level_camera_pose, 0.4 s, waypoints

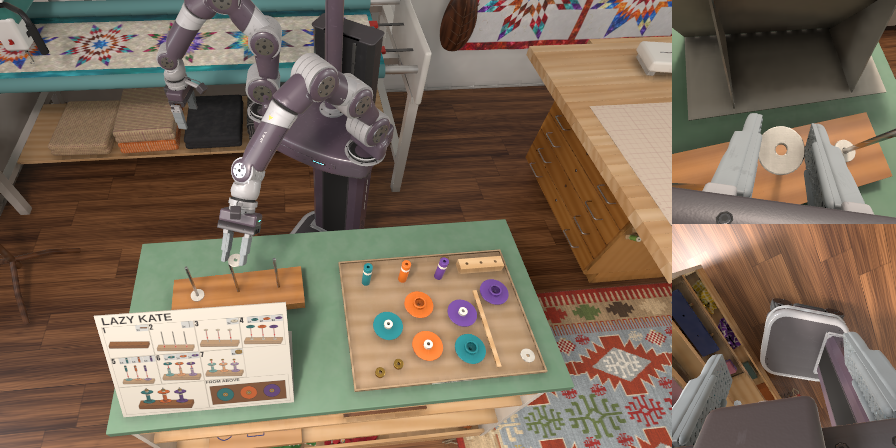R -481 991 1185, 0 100 0, 13 0 99, 94. L -233 947 588, -17 71 -69, -97 0 24, 36. Base. Camera 2021, 2 80 59, 100 -2 0
R380748546500600500513500599094 L442737397483571431403500524036 B500500500

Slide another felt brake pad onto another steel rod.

L437738397480571432404499528026
